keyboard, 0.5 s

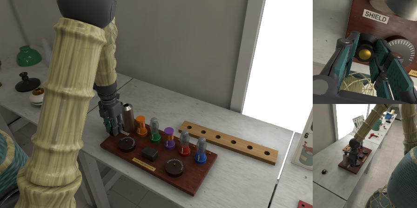R -224 758 806, -1 100 0, 83 1 -56, 29. Camera 852, -3 62 79, 100 5 0

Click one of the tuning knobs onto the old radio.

> d64 r7 s19 x12
